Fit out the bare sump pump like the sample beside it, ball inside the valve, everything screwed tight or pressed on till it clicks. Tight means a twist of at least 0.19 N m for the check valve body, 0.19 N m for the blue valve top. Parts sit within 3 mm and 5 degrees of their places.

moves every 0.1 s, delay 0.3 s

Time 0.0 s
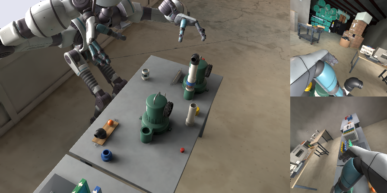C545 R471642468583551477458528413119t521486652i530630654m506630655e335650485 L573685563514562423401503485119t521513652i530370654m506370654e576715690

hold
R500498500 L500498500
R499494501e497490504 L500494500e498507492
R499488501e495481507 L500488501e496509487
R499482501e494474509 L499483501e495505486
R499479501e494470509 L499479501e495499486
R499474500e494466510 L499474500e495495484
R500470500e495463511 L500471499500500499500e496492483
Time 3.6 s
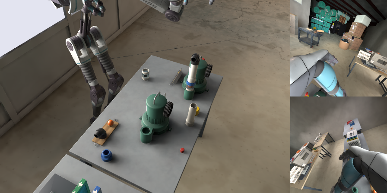C545 R472587467583551477459528413119t521486652i530630654m506630655e325566509 L573629563514563423401503485119t521513652i530370654m506370654e556690666

B502493500
B504488500
B506484500
B507479500
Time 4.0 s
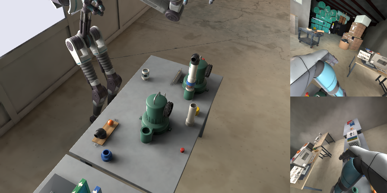C545 R471586468583551477459527413119t521486652i530630654m506630655e325566508 L573629563514562423401503484119t521513652i530370654m506370654e556690665

B508476499
B509472499
B510469499
B511466500
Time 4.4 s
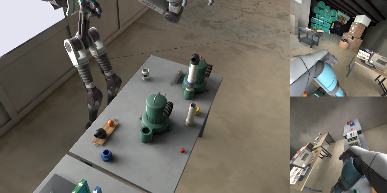C545 R469586460583551477459527413119t521486652i530630654m506630655e322566500 L571629556514562423401503485119t521513652i530370654m506370654e553690657

B512464500
B513462500
B514461499
B514460499
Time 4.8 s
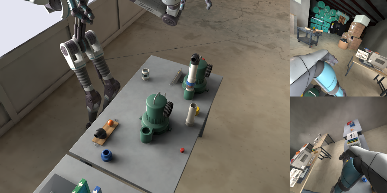C545 R463586448583551477458527413119t521486652i530630654m506630655e317566487 L565629543514562423401503485119t521513652i530370654m506370654e548690643

B514460499
L500500500 B514459500
B513460500
B513461500
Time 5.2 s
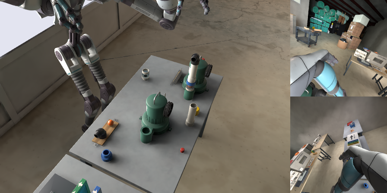C545 R457586431583551476458528413119t521486652i530630654m506630655e310566471 L560629526514562423401503485119t521513652i530370654m506370654e542689627

B513462499
B512464499
B511466500
B510470500
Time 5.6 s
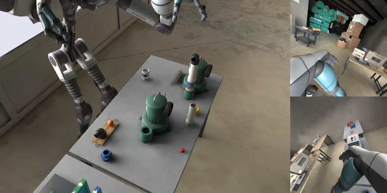C545 R451586415583551476458528413119t521486652i530630654m506630655e304566455 L553629510514562423401503485119t521513652i530370654m506370654e536690611

B509473500
B508476499
B507480500
B506484500
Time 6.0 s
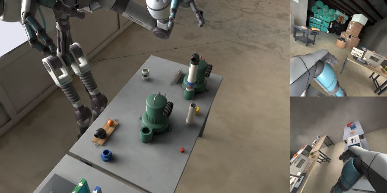C545 R446586402583551476458528413119t521486652i530630654m506630655e299566443 L548629497514563423401503485119t521513652i530370654m506370654e532689598

B504489500
B502493500
hold
hold
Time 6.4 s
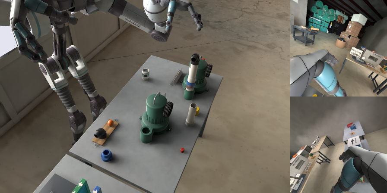C545 R443586394583551476458528413119t521486652i530630654m506630655e297566436 L545629489514563423401503485119t521513652i530370654m506370654e529689591

hold
hold
hold
hold
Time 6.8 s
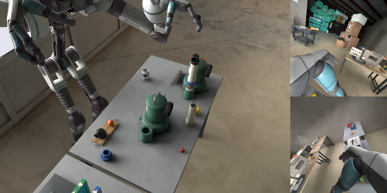C545 R442586393583551476458528413119t521486652i530630654m506630655e296566435 L545629488514562423401503485119t521513652i530370654m506370654e529689591

hold
hold
hold
hold
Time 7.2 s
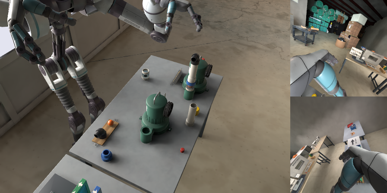C545 R443586393583551476458528413119t521486652i530630654m506630655e297566435 L545629488514562423401503485119t521513652i530370654m506370654e529690591

hold
hold
Li501500500m501500500
Li503500500m502500500
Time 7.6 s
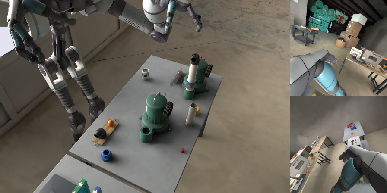C545 R443586393583551476458528413119t521486652i530630654m506630655e296566435 L545629488514562423401503485119t521513652i530370654m506370654e529689591

Li503500500m503500500
Li503499500
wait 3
Li500501500
L503503503501501500500t500497501i500504501m500504500
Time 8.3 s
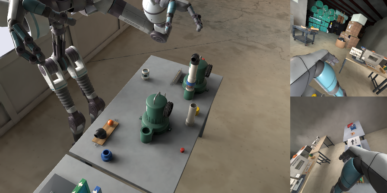C545 R442586393583551476458528413119t521486652i530630654m506630655e296566435 L545629488514562423401503485119t521514652i534370654m509370654e529689591

L506508506502503499500t500493501i500507501m500507500
L511516512503505498500t500490501i500509501m500510500
L514522517504507497500t500489500i500510500m500511500
L517530524506509497500t500490500i500510500m500511500
L517535528507511496500t500490500i500510500m500511500
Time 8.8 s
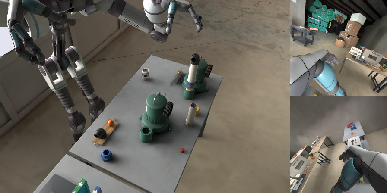C545 R442586393583551476458528413119t521486652i530630654m506630655e296566435 L547632490512564424401505489109t522507653i534378655m509377654e528691596

L514539531508511495500i500510500m500511500e483511565
L509540532508512495500t500494500i500504500m500505500e480508566
L504541533508512496500t500495500i500504500m500504500e477506565
L501543533508512496500t500495500
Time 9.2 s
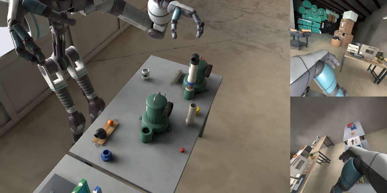C545 R443586393583551477458528413119t521486652i530630654m506630655e296566435 L553646501505571430401511504084t522495653i534391655m509391654e522697618

L498542533508512496500t500483500i499509500m500509499
L496541533508512496500t500499500i500501500m500501500
L493541533508512496500
L491542533508512495500
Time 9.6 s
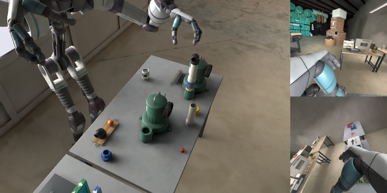C545 R442586393583551477458528413119t521486652i530630654m506630655e296566435 L553664515498579438404515522071t522487653i534396655m509396654e512698644

L489541532508512495500
L488541532508512496500
L486540532508512496500
L485541531509512496500
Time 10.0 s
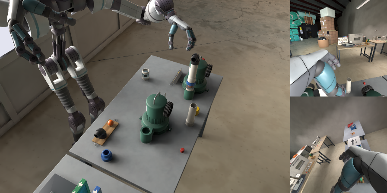C545 R442586393583551477458528413119t521486652i530630654m506630655e296566435 L549681529494585448410518540073t522489653i534395655m509395654e499697664

L483540531509512496500
L482539531509512496500
L480539531508512496500
L479539531508512496500
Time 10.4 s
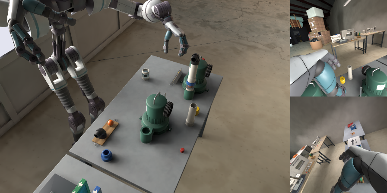C545 R442586393583551476458528413119t521486652i530630654m506630655e296566435 L543697542491591460420518557074t522489653i534395655m509395654e485694679

L477539531509512496500
L476537530509512496500
L475537529509512496500
L473536528508512496500
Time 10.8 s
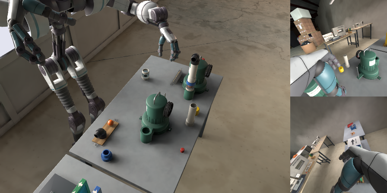C545 R442586393583551476458528413119t521486652i530630654m506630655e296566435 L534713556491595472432515571074t522489653i534395655m509395654e470693689

L471536528508512496500
L469535528509512496500
L468534527509512496500
L468532526508512496500
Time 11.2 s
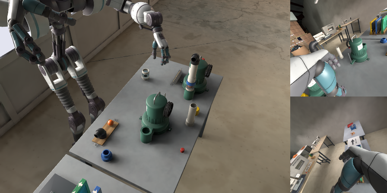C545 R443586393583551476458528413119t521486652i530630654m506630655e296566435 L523728568494598484446510583074t522489653i534395655m509395654e457690696

L471527522507510497500
L475522518506508497500
L483515512505506498500
L490509508503504499500
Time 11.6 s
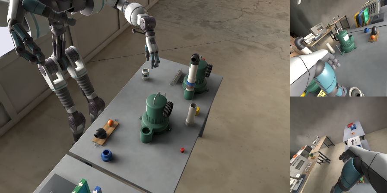C545 R442586393583551476458528413119t521486652i530630654m506630655e296566435 L510741579498600495460503592074t522489653i534395655m509395654e445685702

L496504504
L498502502
L499501500
hold
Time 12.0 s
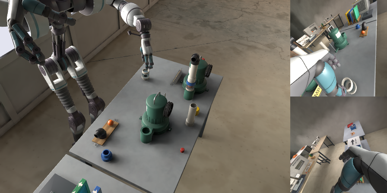C545 R442586393583551476458528413119t521486652i530630654m506630655e296565435 L505746583500600500466500594074t522489653i534395655m509395654e441683704

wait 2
L500505501t500496500i500503500m500503500
L500512503t500495500i500504500m500505500e495504499
L500522504t500495500i500504500e494506498
L500530505500500501500t500496500m500502500e494508497
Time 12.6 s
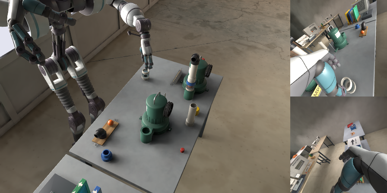C545 R442586393583551476458528413119t521486652i530630654m506630655e296565435 L505746583500600500466500594074t522489653i534395655m509395654e440683704

L500532503t501483498i499508499m500508498
L500530502t500499500i500502500m500501500
L500521501
L500513500t499508501
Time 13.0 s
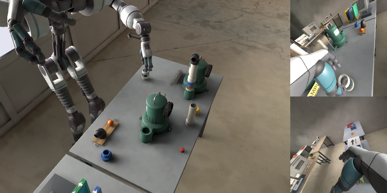C545 R442586393583551476458528413119t521486652i530630654m506630655e296565435 L505756584499600500466499594064t522483653i534399655m509400654e438686703

hold
hold
L500500500
hold
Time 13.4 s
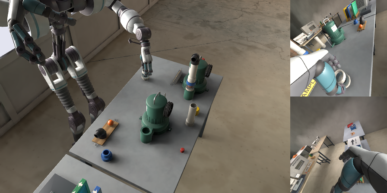C545 R443586393583551476458528413119t521486652i530630654m506630655e296565435 L505764585499600500466499594061t521483653i534401655m509401654e438688702

Lt500497500i500502500m500502500
Lt500493500i500505500m500505500
Lt500490500i500509500m500508500
Lt500489500i500511500m500510500
